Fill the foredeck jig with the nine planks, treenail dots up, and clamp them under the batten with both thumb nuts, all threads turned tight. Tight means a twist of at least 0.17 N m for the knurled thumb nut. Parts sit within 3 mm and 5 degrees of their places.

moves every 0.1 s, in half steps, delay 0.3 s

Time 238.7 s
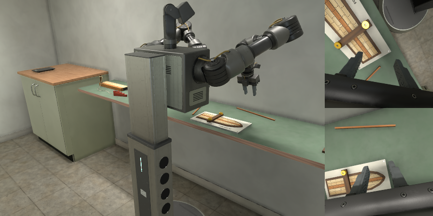C519 R622615613527592528572500431042e638523554 L552628635500600500400500499070e533527684

hold
hold
hold
hold
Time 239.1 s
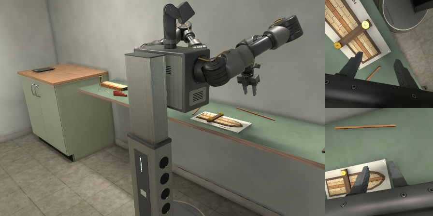C519 R622615614527592528572500431042e638523554 L552628635500600500400500499070e533527684

done
